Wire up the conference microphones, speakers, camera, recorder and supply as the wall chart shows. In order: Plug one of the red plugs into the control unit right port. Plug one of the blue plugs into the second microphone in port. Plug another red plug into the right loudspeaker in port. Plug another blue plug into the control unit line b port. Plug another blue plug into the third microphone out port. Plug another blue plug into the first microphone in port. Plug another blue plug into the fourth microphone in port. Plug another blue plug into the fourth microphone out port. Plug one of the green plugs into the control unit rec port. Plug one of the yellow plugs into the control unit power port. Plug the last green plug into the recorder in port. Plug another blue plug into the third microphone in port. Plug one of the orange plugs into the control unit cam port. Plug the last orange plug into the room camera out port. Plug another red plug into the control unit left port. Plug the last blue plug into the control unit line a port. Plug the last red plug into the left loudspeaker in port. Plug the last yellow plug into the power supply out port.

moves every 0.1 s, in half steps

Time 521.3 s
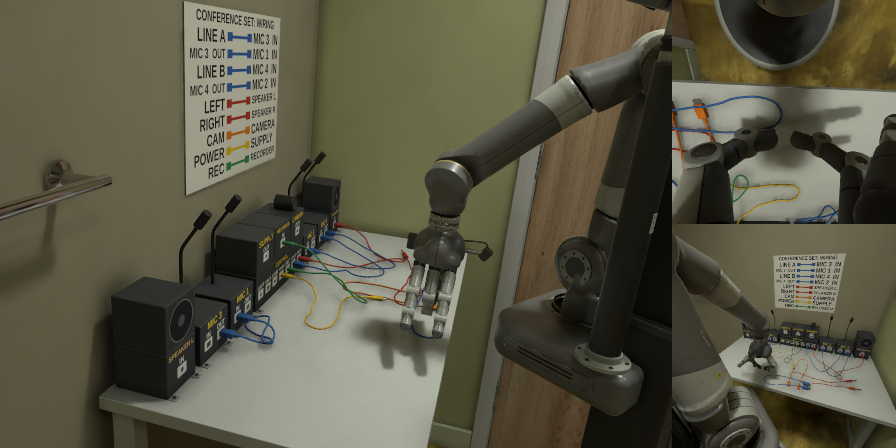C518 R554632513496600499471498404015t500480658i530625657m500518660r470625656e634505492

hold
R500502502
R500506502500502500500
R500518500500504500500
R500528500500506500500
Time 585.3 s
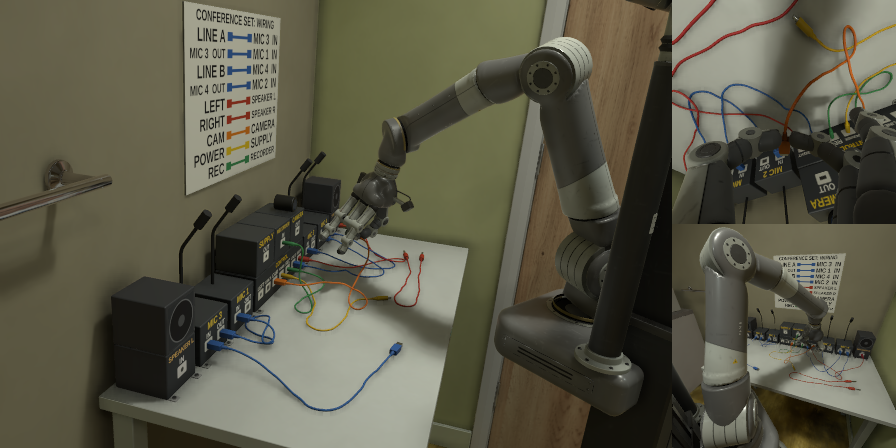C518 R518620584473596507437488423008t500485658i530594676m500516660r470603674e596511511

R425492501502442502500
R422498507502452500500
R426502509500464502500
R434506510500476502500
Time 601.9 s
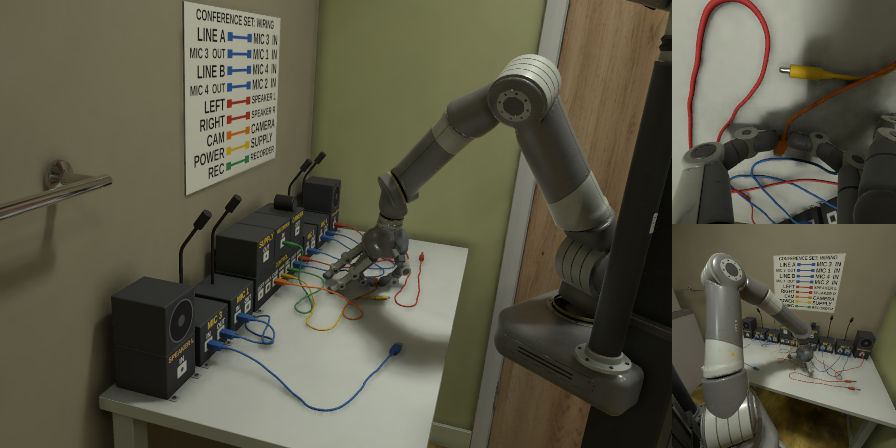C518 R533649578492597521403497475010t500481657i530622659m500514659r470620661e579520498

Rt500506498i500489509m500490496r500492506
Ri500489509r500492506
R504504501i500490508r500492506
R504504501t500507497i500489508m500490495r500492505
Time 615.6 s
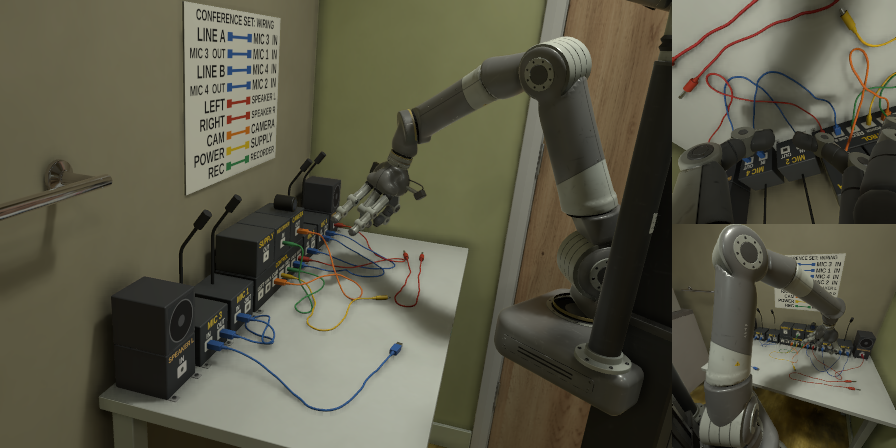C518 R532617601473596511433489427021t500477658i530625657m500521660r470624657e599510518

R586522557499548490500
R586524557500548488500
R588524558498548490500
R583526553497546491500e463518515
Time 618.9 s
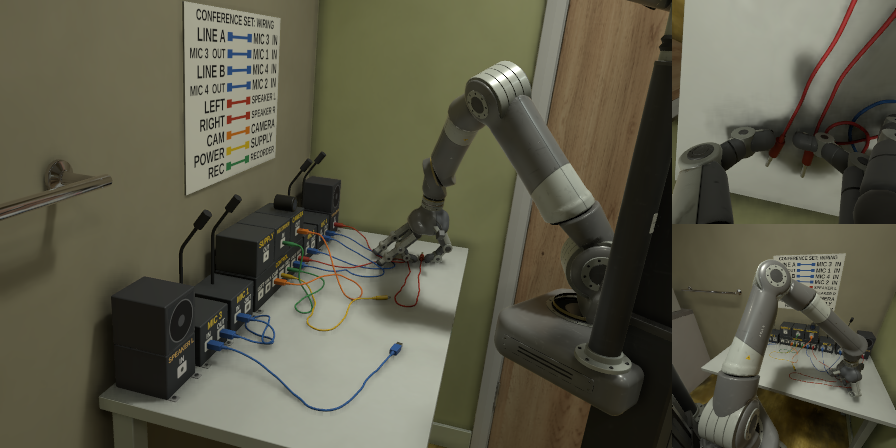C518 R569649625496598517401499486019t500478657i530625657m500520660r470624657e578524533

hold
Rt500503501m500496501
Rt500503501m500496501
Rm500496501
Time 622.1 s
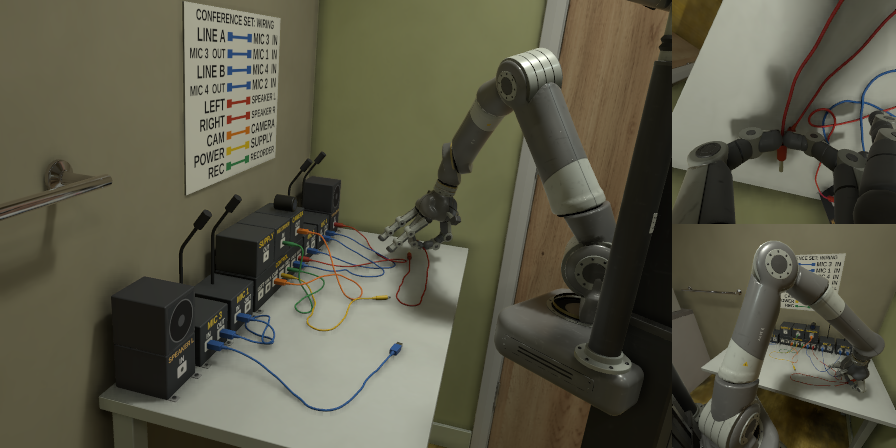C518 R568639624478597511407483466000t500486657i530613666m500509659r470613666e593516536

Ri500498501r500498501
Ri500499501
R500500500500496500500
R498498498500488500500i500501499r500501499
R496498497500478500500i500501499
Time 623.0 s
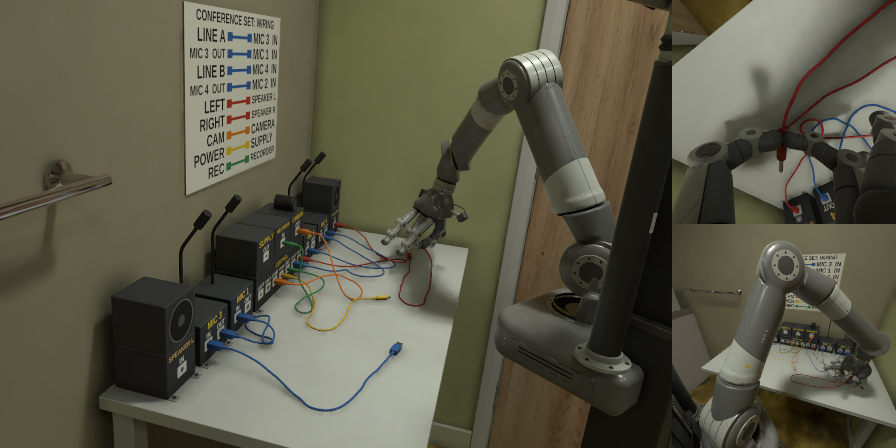C518 R566638623476597502428484432000t500486657i530614665m500509659r470614665e596516541

R489494490498438502500i500502499r500502499
R492496489500454500500i500502499r500502499
R492496487500466500500i500502499r500501499e519498511
R494496487500470500500r500502498e532496517
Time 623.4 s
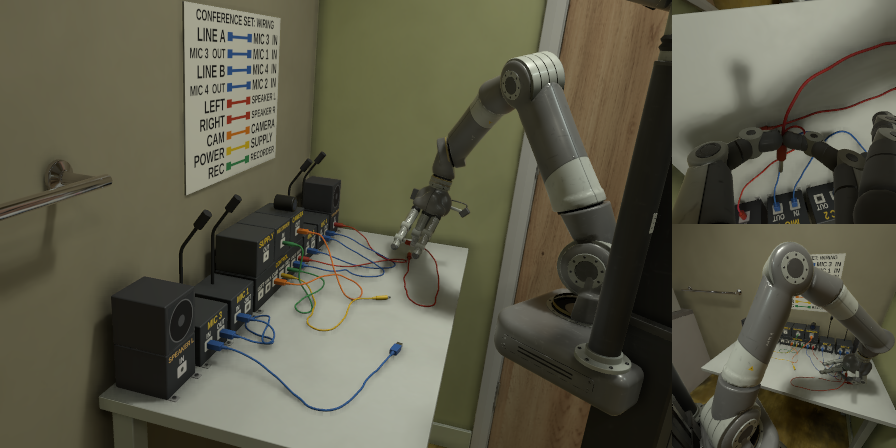C518 R564637620477597492459483410000t500486657i530617664m500509659r470617663e599517545

R496494487498472500500i500502498r500503497e545492521
R493492477498472500500i500503497e554490520
R493490469500470500500e555488512
R491488462500468500500e553490508
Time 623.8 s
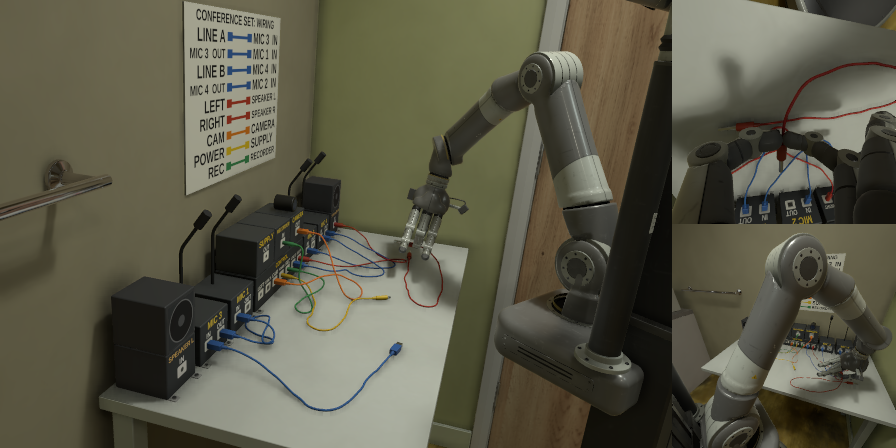C518 R563635615480597487481483403000t500486657i530615665m500509659r470615665e610514548

R490484448500468500500e551488497
R488478431500468500500e549484485
R488474419500468498500e546482477
R486474415498470498500e540484474
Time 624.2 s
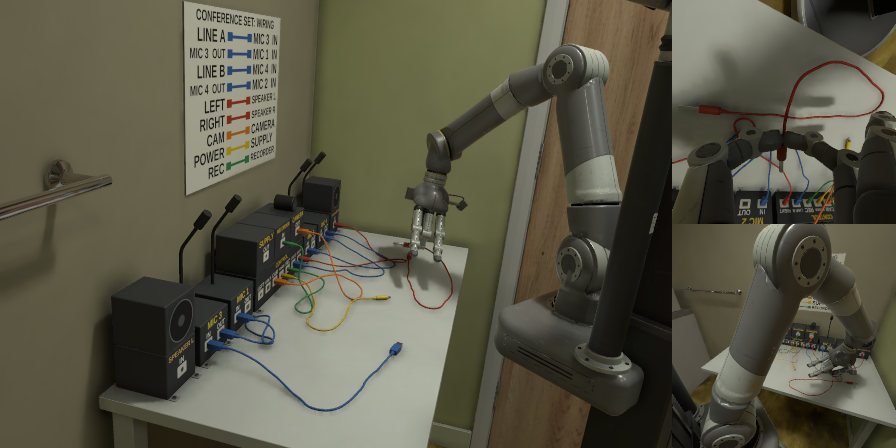C518 R561631601484597484505484401000t500486657i530615665m500509659r470615665e621511545

R486476415498472500500e534486473
R486476417498474500500e532488474
R484478417498476500500e526490476
R478482416498480498500e509488465
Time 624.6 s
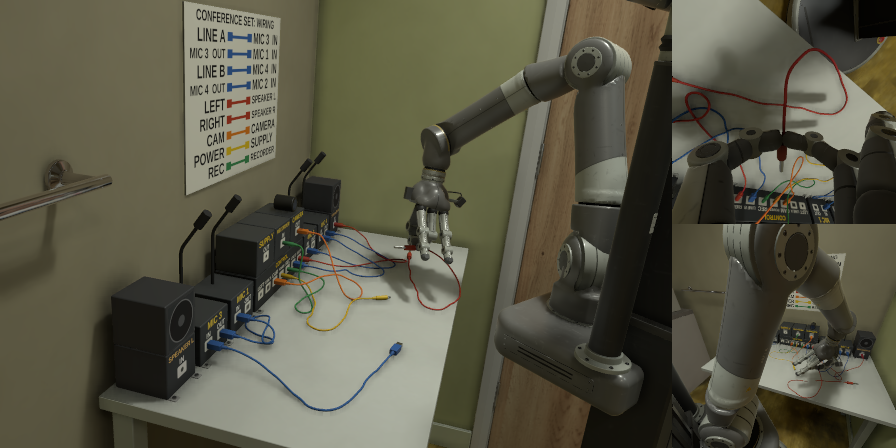C518 R558626583488597481525484404000t500486657i530615665m500509659r470615665e628508538

R471486411498486498500e494488457
R463492412e490490456
R458500417500506500500i500505496r500505496e487492464
R452506418500514500500e488496474
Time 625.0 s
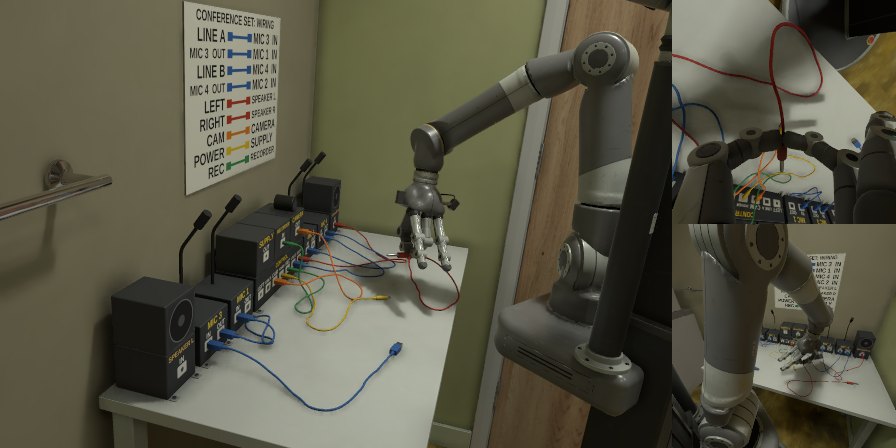C518 R550624564491598481528484405000t500486657i530616665m500509659r470615665e626505528

R446510417498520500500e486498484
R443512421498524500500e485500494
R443512421500524500500e484502502
R443512423500522500500e480504509
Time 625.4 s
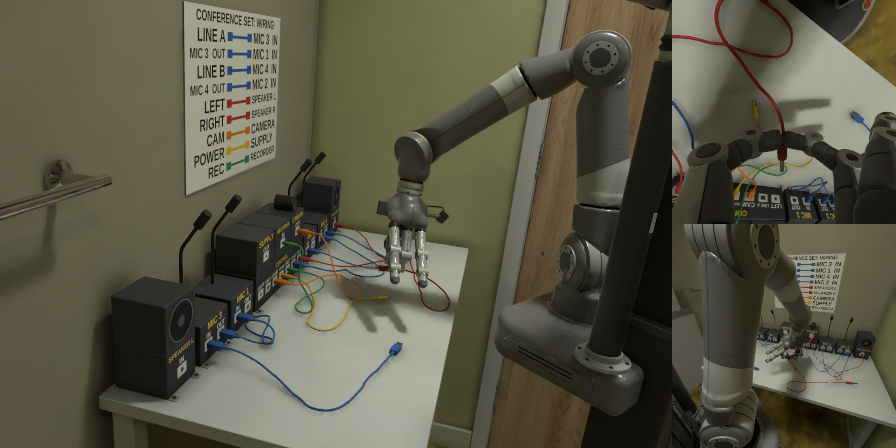C518 R538627545489598483512484402000t500486657i530619662m500509659r470618663e623505527

R442514427500524500500
R437514434500524500500
R431514445498522500500
R423516462498520500500
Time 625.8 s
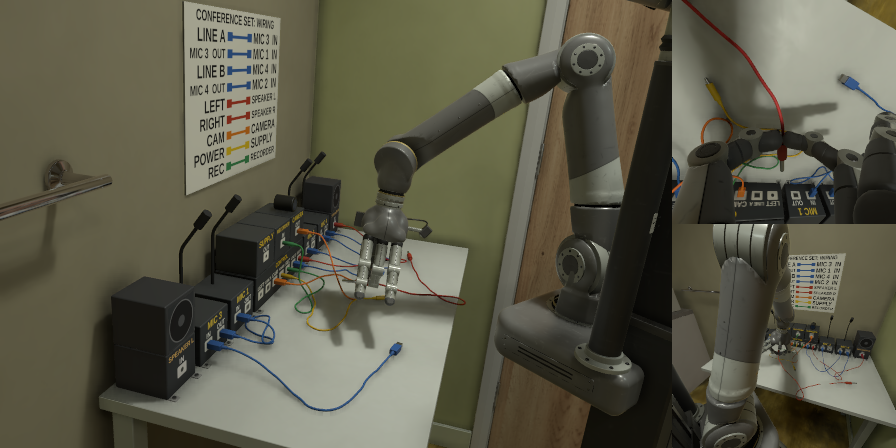C518 R524630531487598485494484401000t500486657i530619662m500509659r470618663e615508533

R416518477500520500500
R411520489500520500500
R409520501500518500500
R410522507502516500500
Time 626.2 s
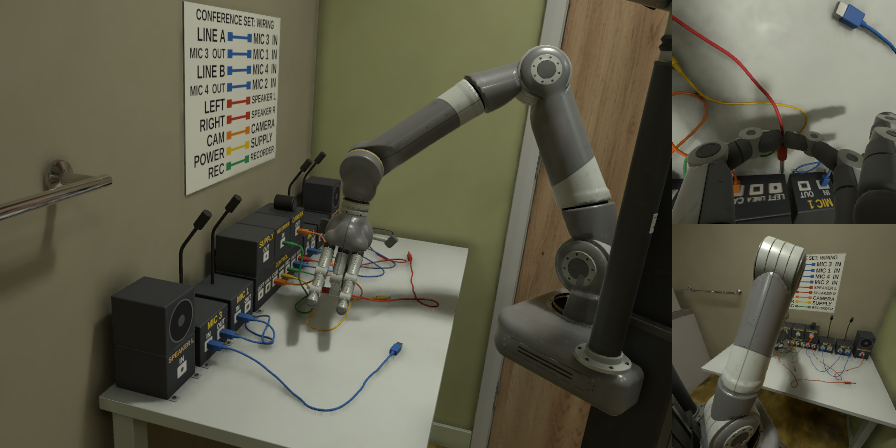C518 R504634528487598487479484404000t500486657i530619662m500509659r470618663e598515541

R418524508506514501500
R430524508506512501500e436532493
R444522508506510499500e447526488
R462518509508506499500e463520492
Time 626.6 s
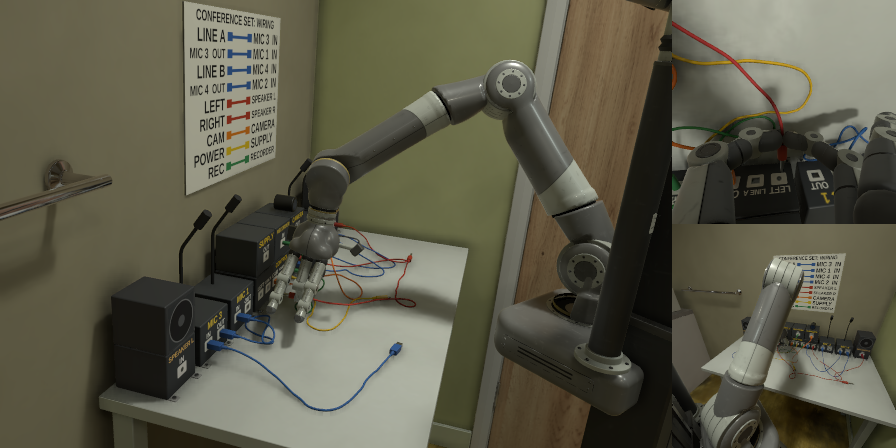C518 R488639529487599492470488405000t500486657i530619662m500509659r470618663e583523542

R476516509
R489508504504500501500
R495504503
Ri500501499r500501499
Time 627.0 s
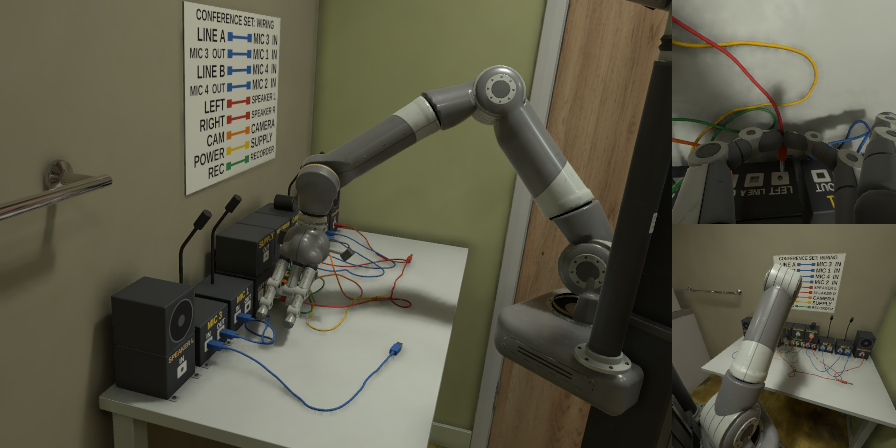C518 R485642530488599495469492405000t500486657i530619662m500509659r470618663e580526541

R500500502
Ri500500499
Ri500501499
hold
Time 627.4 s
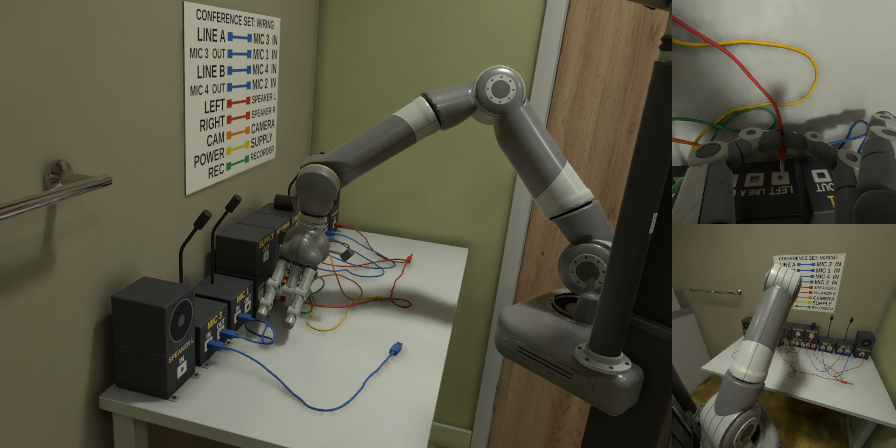C518 R485642530487599495469492405000t500486657i530615665m500509659r470616665e580526541

hold
R498500500
R496500501500502502500i500503498r500502498
R489500504497502504500i500502498
R485500506497502504500i500501499r500501499
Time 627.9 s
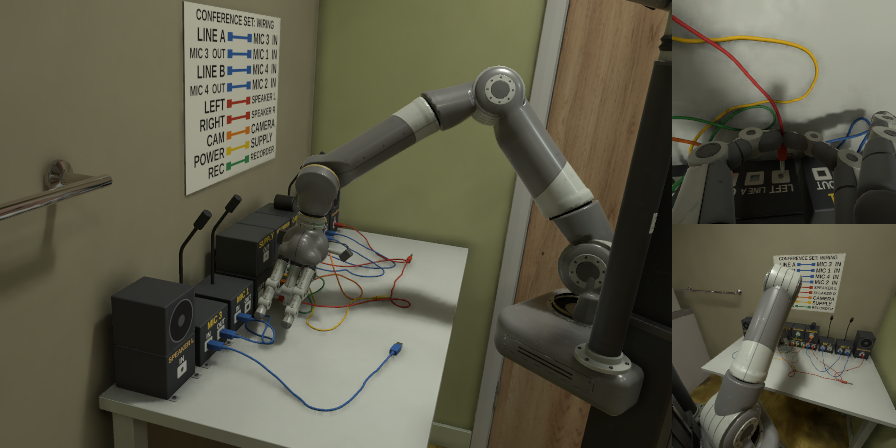C518 R484642531486599495468490406000t500486657i530616664m500509659r470614666e580526542

R483502508497502504500
R485502506497500504500i500495503r500502498
R487500504497500504500i500495504r500502499
R490500502i500494504
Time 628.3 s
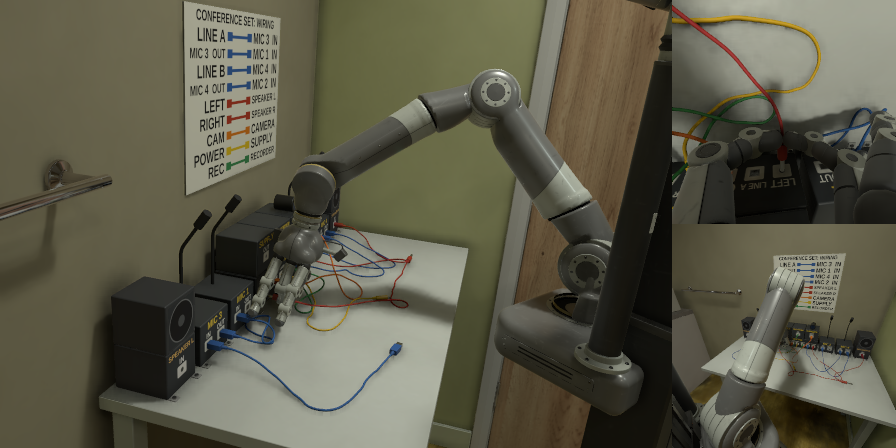C518 R480642532483598493468488406000t500486657i530613666m500509659r470612667e578527543

R491502503501500504500i500495503
R491502503503500509500i500499500
R496500501508500517500i500497501r500499500
R498500502509500524500i500495503r500498501
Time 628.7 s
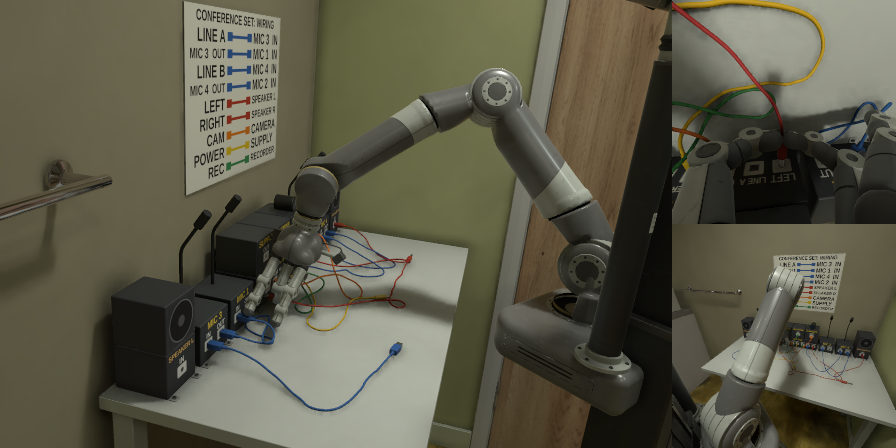C518 R478643533476597495469488406000t500486657i530609669m500509659r470614666e580526542

R498498500509500522500i500495503r500497502
R498498502508500517500m500495498r500494504
R498498500504500511500i500495502r500492505
Rt500504498i500494503m500494497
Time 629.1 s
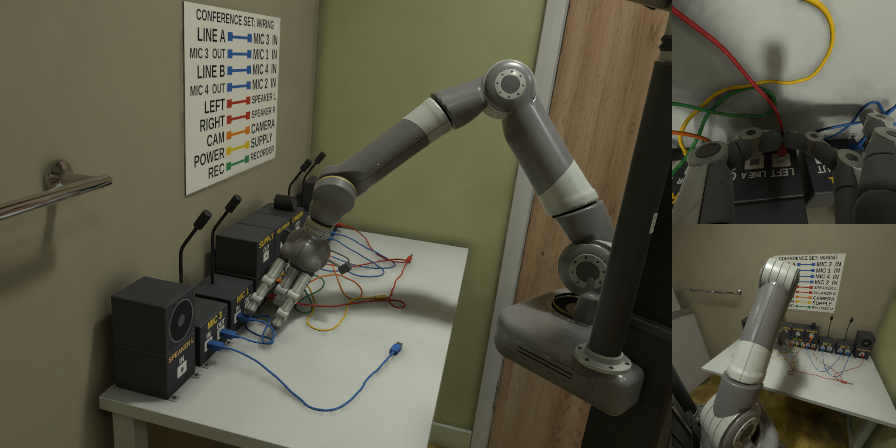C518 R478643533464593500470489405000t500486657i530604672m500509660r470608669e584522539

R498498500t500505498i500494503m500493496r500494503
Rm500492496r500494503
Rt500506497m500491495r500494503
Rr500494503
Rt500507497i500502499m500489494r500496502
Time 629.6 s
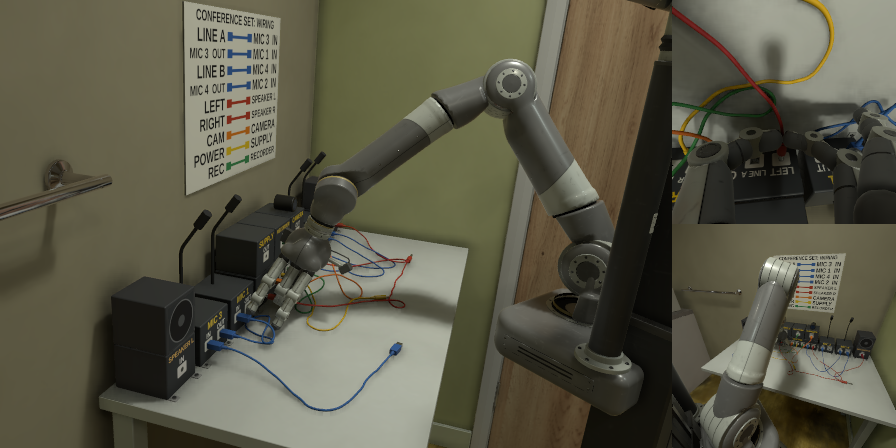C518 R478642533464593500470489405000t500486658i530598674m500509660r470602673e584522539

R496500501t500507496i500506497m500489493r500501499
R491500503500498500500t500508496i500509496m500488493r500505497
R485498506500494500500t500509495i500508496m500487492r500506497
R479498507502490500500i500506497r500506497
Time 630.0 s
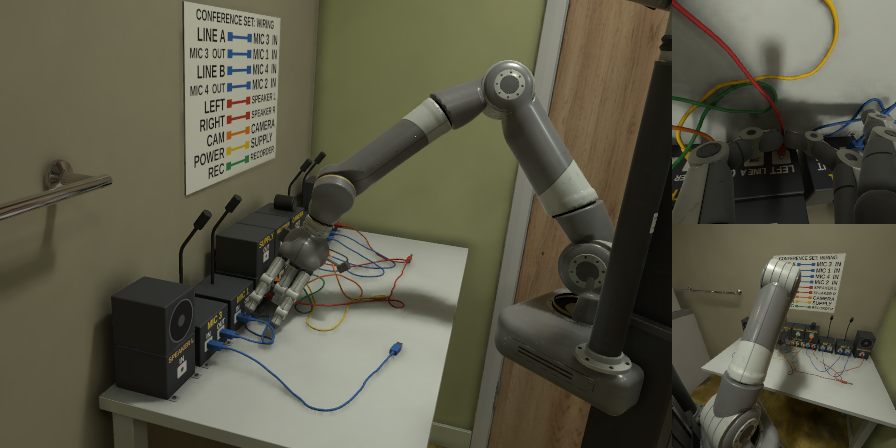C518 R476642533464593499473489404000t500486658i530607670m500509660r470607670e583523540

R475500506502490500500m500485491
R471496508500490502500
R464496509t500510494i500501499m500484490
R456494510502496502500
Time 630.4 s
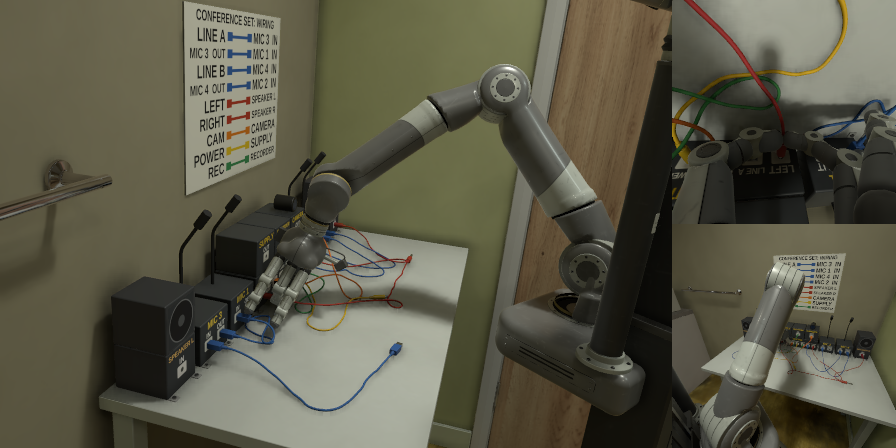C518 R474642534464593497477488403000t500486658i530609669m500509660r470608669e582525543

R452494511t500511495m500483490r500499500
R464494509t500511494i500498501m500482489
hold
Rt500512494i500497502m500481488r500499501
hold
Rt500513493i500497501m500480487r500497502
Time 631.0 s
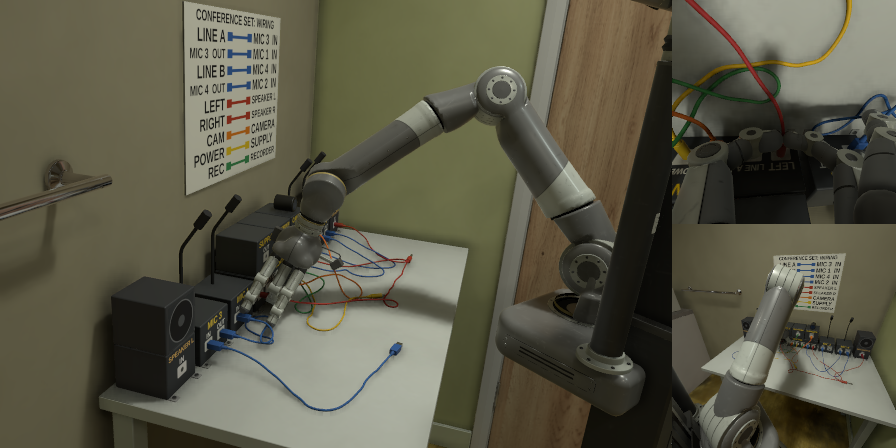C518 R473643534465594498476489403000t500486657i530606671m500509659r470607670e580526543

hold
Rt500514493i500498501m500478486r500497502
hold
Rt500509495i500505498m500486491r500502499
R467496507t500499499i500513492m500500497r500506496
R473496506t500492501i500516489m500511500r500517487
R479496505502498502500t500490502i500514489m500513501r500517487
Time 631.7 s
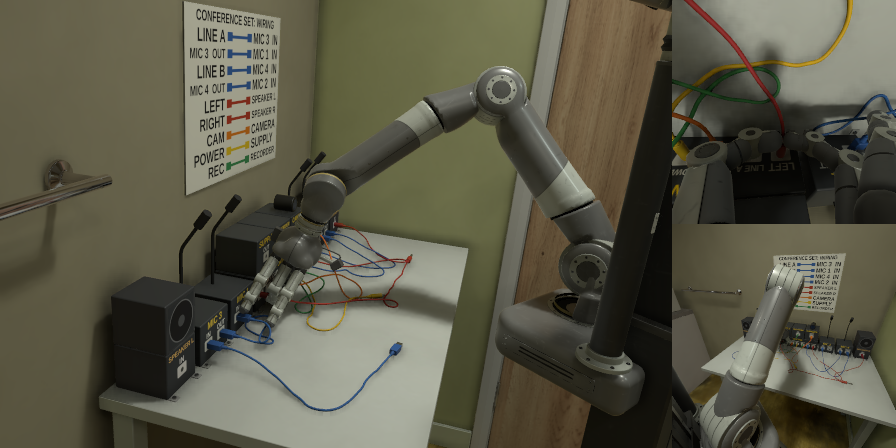C518 R473643534465594498476489403002t500485655i530614666m500510657r470612667e580526543

R487494504t500489503i500513489m500514503
R493494505500498500500t500489504i500511490m500506501
R499492506500500498500t500490504i500509491m500501500
R503490505t500491504
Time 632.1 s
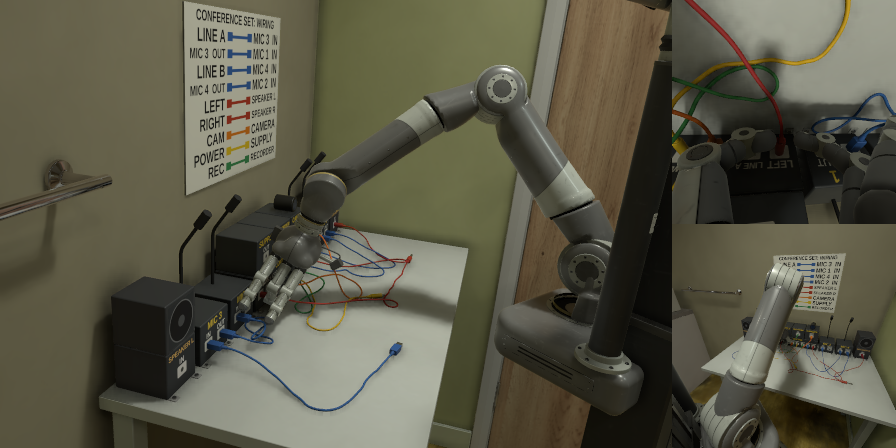C518 R473642534465594498476489403022t500476657i530627655m500522660r470625657e581525542

R510486498t500499501i500501499
R513476496500502500500t500503499i500501499m500499500
R519470493500506500500t500504499i500501499
R526464486500510500500i500499500
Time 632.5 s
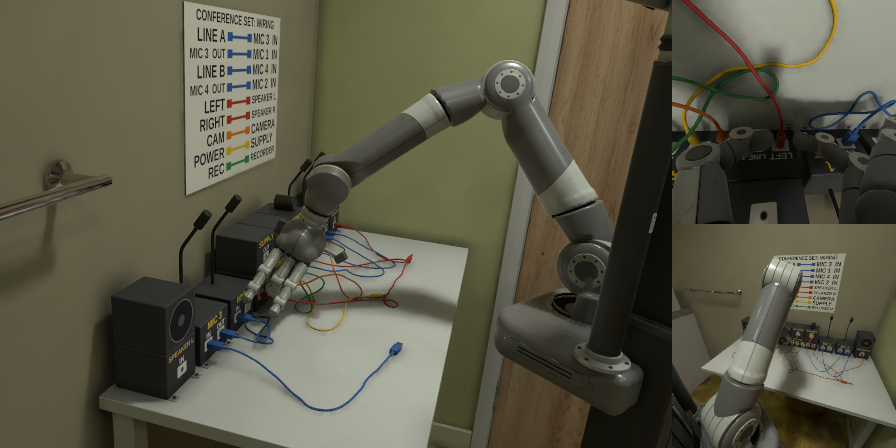C518 R476637534465594499474489404022t500476658i530625656m500521660r470625657e585522540

R535464479500518498500
R547468473500528498500i500501499
R556476466502542498500i500503497
R563484459502552498500i500503497
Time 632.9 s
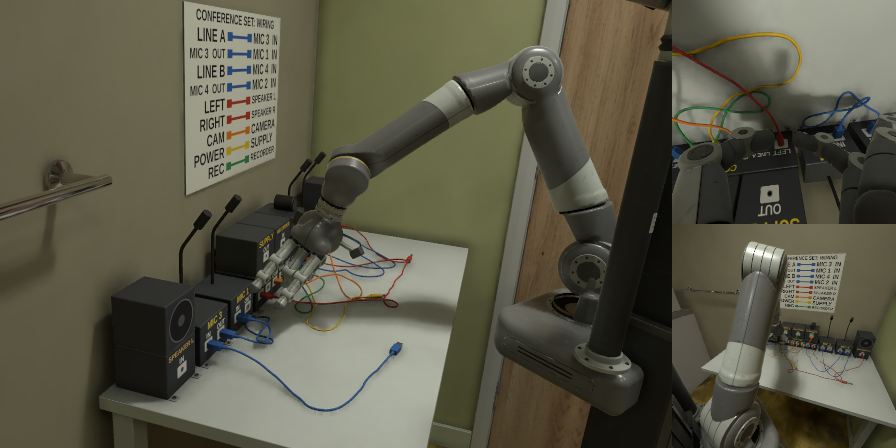C518 R486630528466594507453490412021t500477658i530621660m500521660r470625657e593514529

R568490453503558496500i500504496
R570494454505560497500
R570494452505562497500
R570496452503562496500
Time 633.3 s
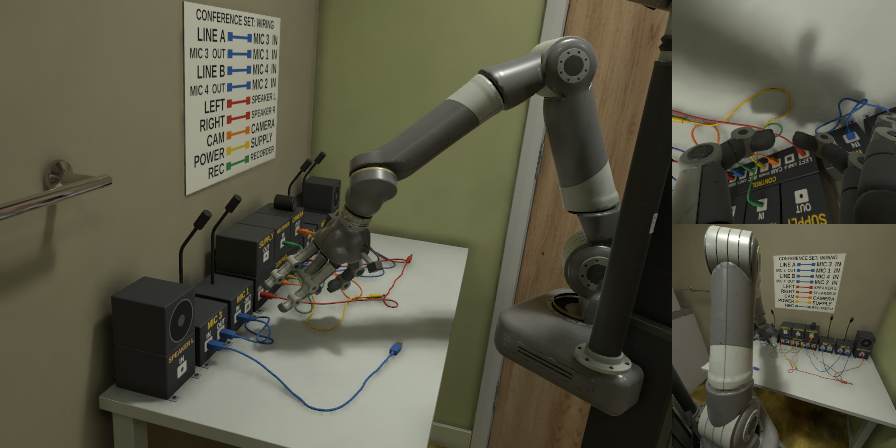C518 R501628517474594523419492442020t500477658i530621660m500521660r470625657e600509515

R570496452503562496500
R570496452503564494500
R570496452501564494500
R568498453501562494500
